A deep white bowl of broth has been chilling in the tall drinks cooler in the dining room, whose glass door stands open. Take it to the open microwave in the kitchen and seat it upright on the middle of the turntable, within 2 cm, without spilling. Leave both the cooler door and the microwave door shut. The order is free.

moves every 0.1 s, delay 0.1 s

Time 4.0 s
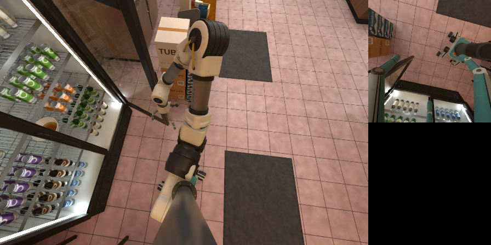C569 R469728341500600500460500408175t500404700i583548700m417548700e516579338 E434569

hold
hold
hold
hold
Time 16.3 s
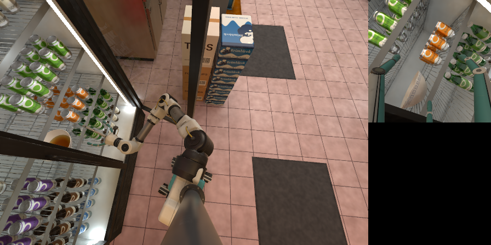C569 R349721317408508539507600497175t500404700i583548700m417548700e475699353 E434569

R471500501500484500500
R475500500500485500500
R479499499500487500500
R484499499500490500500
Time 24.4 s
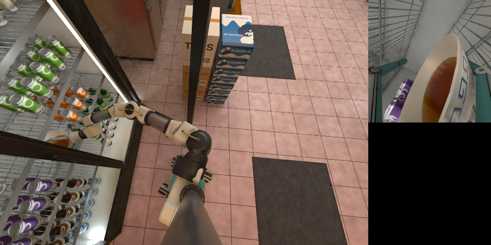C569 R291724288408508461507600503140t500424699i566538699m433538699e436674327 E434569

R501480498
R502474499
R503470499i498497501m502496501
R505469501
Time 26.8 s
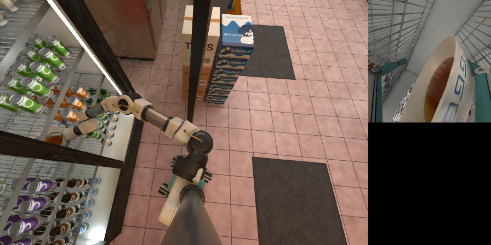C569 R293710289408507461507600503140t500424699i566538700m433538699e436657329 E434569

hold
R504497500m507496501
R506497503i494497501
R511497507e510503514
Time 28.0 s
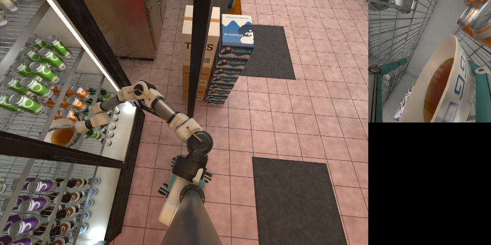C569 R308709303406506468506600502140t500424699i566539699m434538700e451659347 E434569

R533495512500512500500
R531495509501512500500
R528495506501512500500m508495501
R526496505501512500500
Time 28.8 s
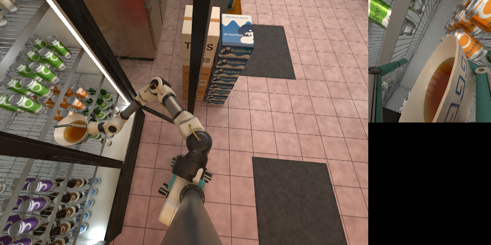C569 R325707311400506494506600500139t500424699i566538699m434538699e467668359 E434569

R521494502501513499500
R520493500500513499500m507496501
R519492500500513499500
R518491499500513500500i492496501
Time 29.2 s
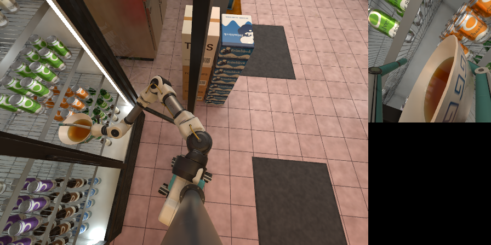C569 R332706313401506508506600499140t500424699i567538699m434538699e468667360 E434569

R518491499500512500500i492496502m506496502
R517492499500512500500
R518492499500513499500
R518492499501513499500
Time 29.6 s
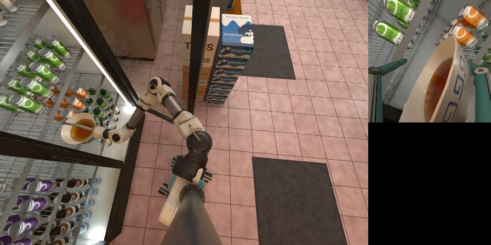C569 R337704314402506521506600498140t500424699i566539700m433539699e467667359 E434569

R519491499501513499500m508495501e491500494
R519491498500513500500e491501494
R520491497500513500500i493495501m508494501e490502493
R520491497500513500500m508495502
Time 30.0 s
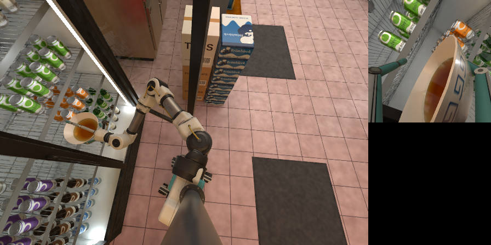C569 R343702315406506535506600498140t500424699i566538700m434539699e464668357 E434569

R521491496500513499500m508495502
R520491497500512500500
R520491497500512500500
R517492497500511500500i493496501
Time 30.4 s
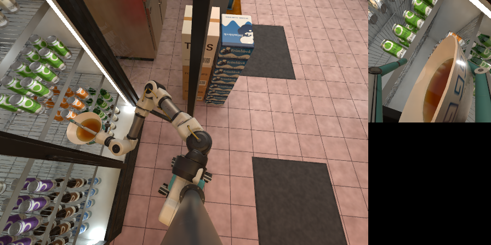C569 R350700316412506547506600497139t500424699i566538700m434538699e460669354 E434569

R515493497500509500500
R511494497500507499500
R508495497m509495501
R505496498500503500500i493497501
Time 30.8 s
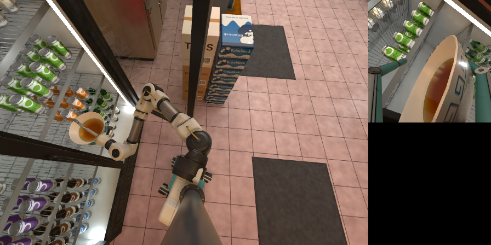C569 R355699316417506555505600497139t500424699i566538699m434538700e457671352 E434569

hold
hold
Ri492496501
hold
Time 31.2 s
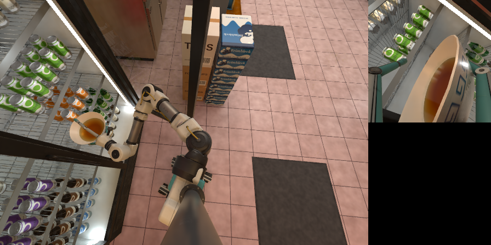C569 R355698316418506557505600497139t500424699i566539699m435538699e457672351 E434569

Rm507495501
Ri492495502m507495502 E493497
E474490
Rm507496502 E444478
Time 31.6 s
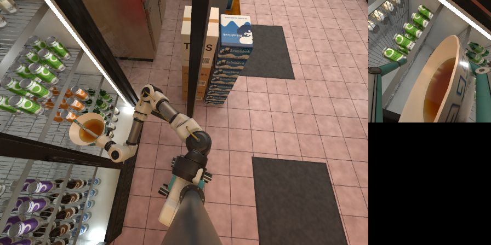C569 R354699314417506556505600497139t500424699i566539699m434538699e455672350 E433568

E412465
E382453
E361444
E348439
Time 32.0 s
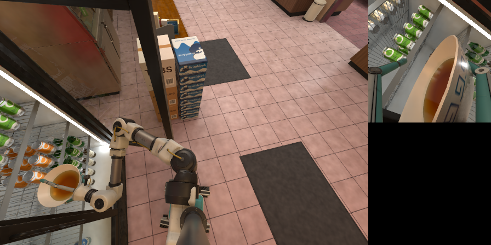C560 R334702252402506521506600499140t500424699i566538699m434538700e414675323 E411560

R501497499 E346438
E355441
E374449
E401460
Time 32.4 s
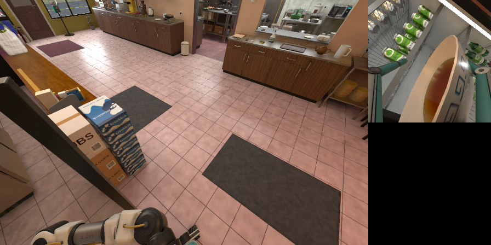C545 R355707145410506457505600503140t500424699i566538699m434538700e375681250 E374545

E435474
Ri493495502
hold
Rm508495501
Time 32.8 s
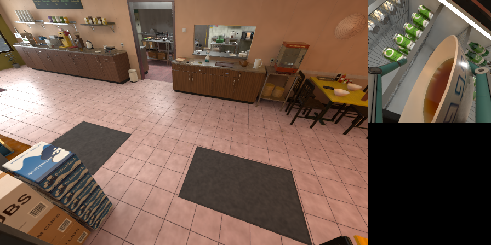C538 R384710107425506434504600504140t500424699i566538699m434538700e374683214 E357538

hold
hold
hold
hold
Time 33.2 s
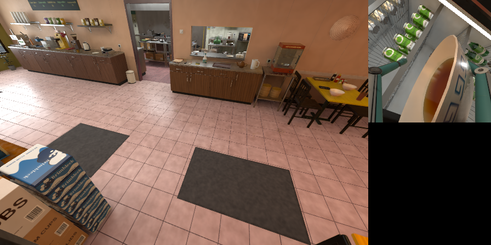C538 R385710106426506433504600504139t500424699i566538700m434538699e374683213 E357538

hold
B499500500
B497500500
Ri492496501 B495499501
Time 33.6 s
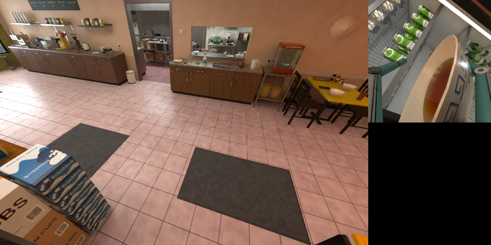C538 R385710106426506433504600504139t500424699i566538700m434538699e374683213 E357538

B494499501
B493499501
B492500501
B491499501
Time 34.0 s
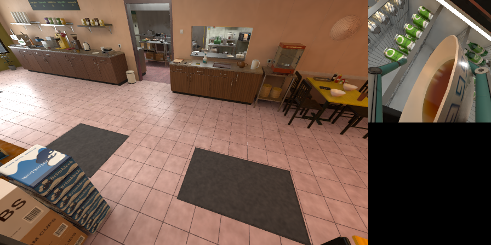C538 R385710106426506433504600504139t500424699i566538699m434538699e374683212 E357538

B491499501
Rm508495502 B490499501
B490499501
B490499501
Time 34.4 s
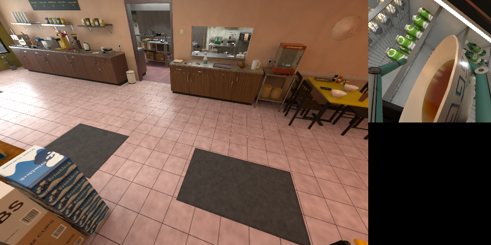C538 R385710106426506433504600504139t500424699i566538699m434538699e374683212 E357538

Rm508495502 B490499502
B490499502
Ri493496502 B490499501
B491500501
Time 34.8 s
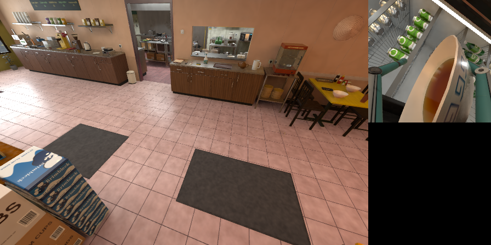C538 R385710106426506433504600504139t500424699i566538699m434538700e373683212 E357538

B492500501
B493500501
B495499500
B496499500
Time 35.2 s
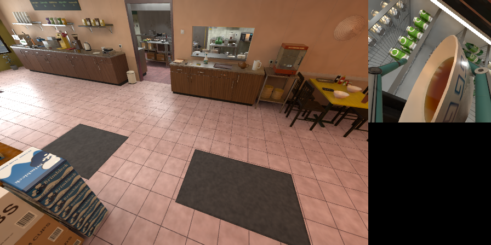C538 R385710106426506433504600504140t500424699i566538700m434538700e373683212 E357538

hold
Ri492496501 B498500500
hold
Rm508496501 B498500501
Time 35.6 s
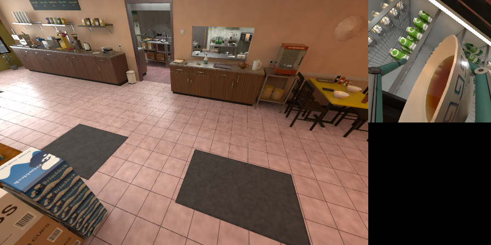C538 R385710106426506433504600504139t500424699i566538700m434538700e374683213 E357538

B497500501
B496500501
Rm508495501 B495499500
B493499501
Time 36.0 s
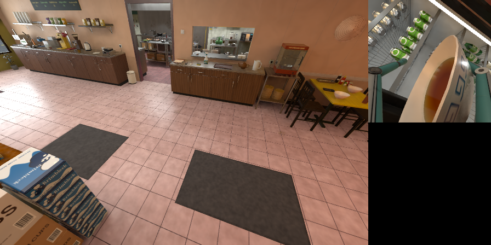C538 R385710106426506433504600504139t500424699i566538699m434538699e374683212 E357538

B492499501
B491499501
Ri493495501 B490499501
B490500501
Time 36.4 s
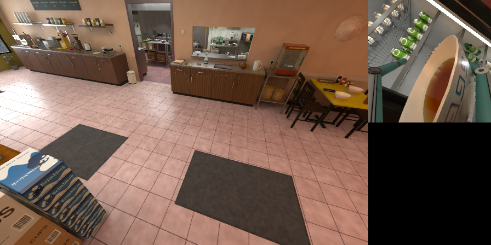C538 R385710106426506433504600504139t500424699i566538699m434538699e373683212 E357538

Ri493495502 B490500501
B490499501
Rm507495502 B489499502
B490499502
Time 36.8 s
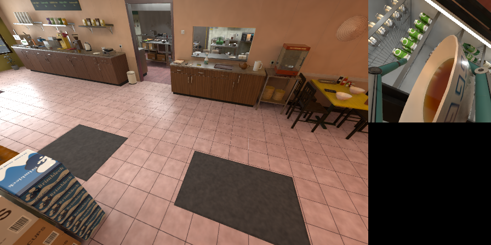C538 R385710106426506433504600504139t500424699i566538700m434538699e373683212 E357538

B491499501
Ri493496501 B492499501
B492499501
B493499501
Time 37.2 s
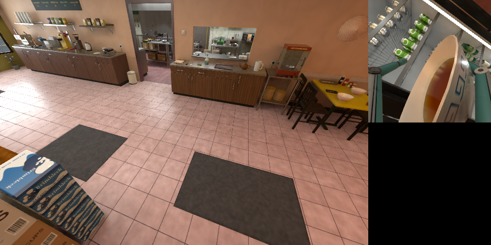C538 R385710106426506433504600504139t500424699i566538700m434538699e374683212 E357538

B494500500
B496500500
Ri493497501 B498500500
hold
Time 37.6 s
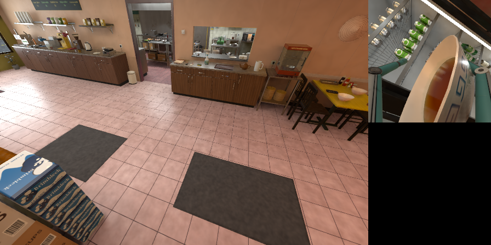C538 R385710106426506433504600504139t500424699i566538699m434538699e374683212 E357538

B499500500
B498500501
B497500501
Rm508496501 B496499501
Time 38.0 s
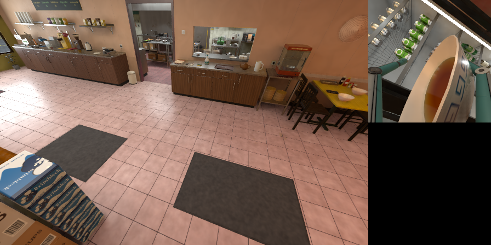C538 R385710106426506433504600504139t500424699i566539699m434538699e374683213 E357538

B494499500
Ri493495501 B493499501
Ri493495502 B492499501
Ri493495502 B491499501
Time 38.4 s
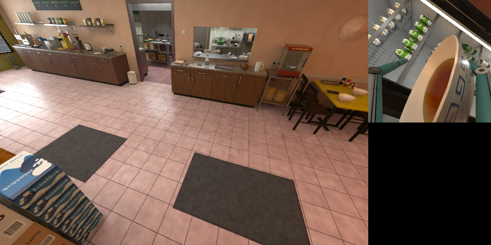C538 R385710106426506433504600504139t500424699i566538699m434538699e373683212 E357538

B490500501
Rm507495502 B490500501
B490499501
B490499501
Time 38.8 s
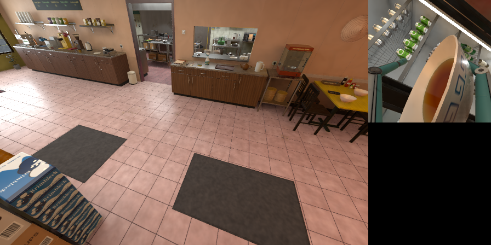C538 R385710106426506433504600504140t500424699i566538699m434538699e373683212 E357538

B490499502
B490499502
B490499501
B490499501
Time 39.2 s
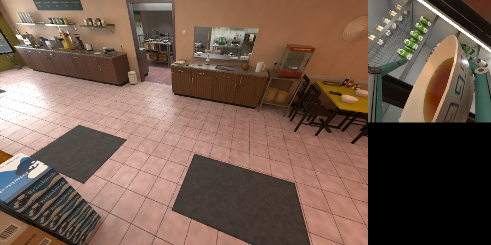C538 R385710106426506433504600504140t500424699i566538700m434538700e373683212 E357538

B491499501
B493499501
B494500501
B495500501
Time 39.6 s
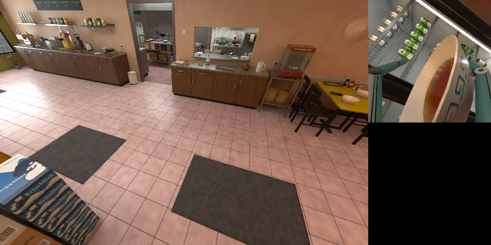C538 R385710106426506433504600504140t500424699i566538700m434538700e373683212 E357538

Rm508495501 B496500500
B497500500
hold
hold
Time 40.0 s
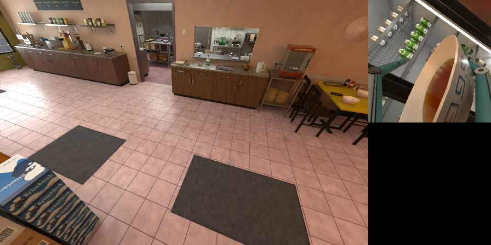C538 R385710106426506433504600504139t500424699i566538699m434538699e374683212 E357538

B499499500
B497499500
B495499501
Ri492496501m507495501 B494500501
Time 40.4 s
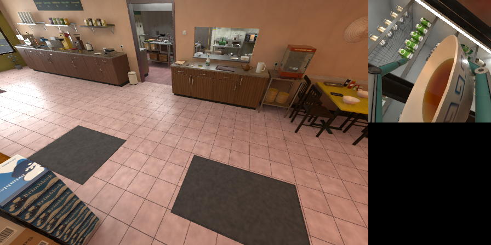C538 R385710106426506433504600504139t500424699i566538699m434538699e374683213 E357538

B493500501
B492500501
B491499501
Rm507496502 B490499501
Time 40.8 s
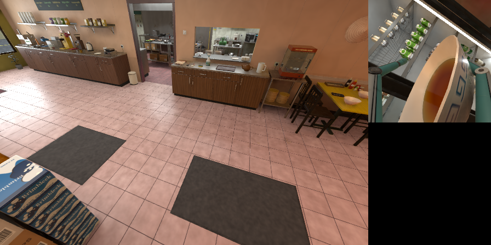C538 R385710106426506433504600504139t500424699i565538699m434538699e373683212 E357538

B490499501
B490499501
Ri494496502 B490499501
B489499502
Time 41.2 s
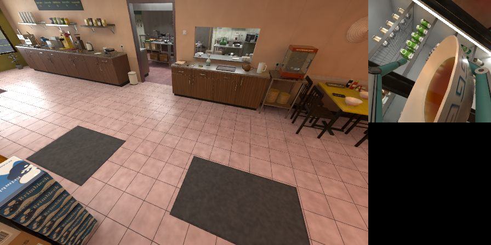C538 R385710106426506433504600504139t500424699i565538699m433538699e373683212 E357538

B490499502
B491499501
Ri493495501 B492499500
B493499501
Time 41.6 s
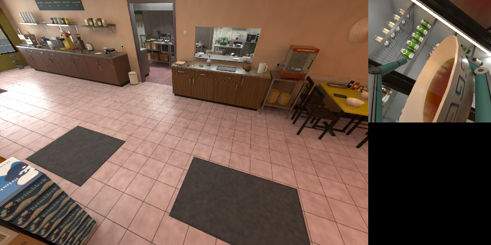C538 R385710106426506433504600504140t500424699i566538700m434538699e373683212 E357538

B494500501
B495500501
Rm508495501 B497500500
B498500500
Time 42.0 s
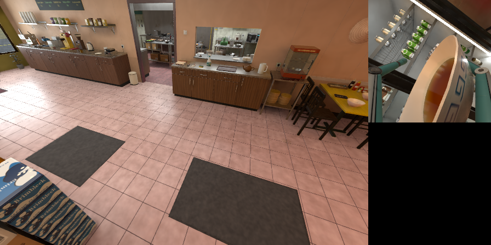C538 R385710106426506433504600504139t500424699i566538699m434538699e374683212 E357538

Ri494496501
B499500500
B498499500
B496499501
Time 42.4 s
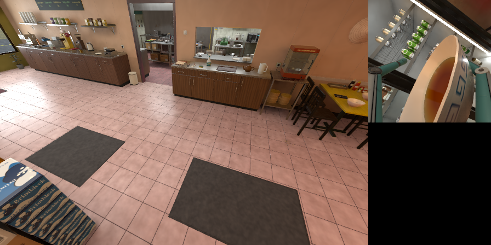C538 R385710106426506433504600504139t500424699i566538699m435538699e374683213 E357538

Rm507496502 B494499501
B493500501
B492500501
B491499501
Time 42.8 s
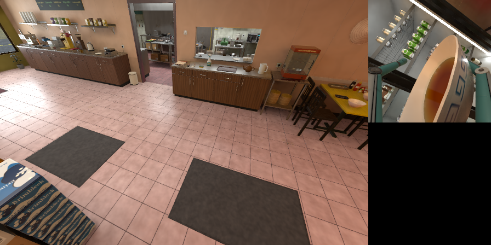C538 R385710106426506433504600504139t500424699i566538699m434538700e374683212 E357538

B490499501
B490499501
B490499501
Ri493497501 B490499501
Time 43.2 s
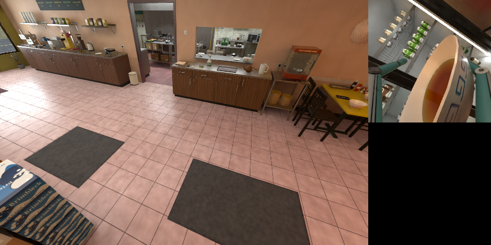C538 R385710106426506433504600504139t500424699i566538699m434538700e373683212 E357538

Ri493497502 B490499502
Rm507495501 B490499502
B491499501
B492500501
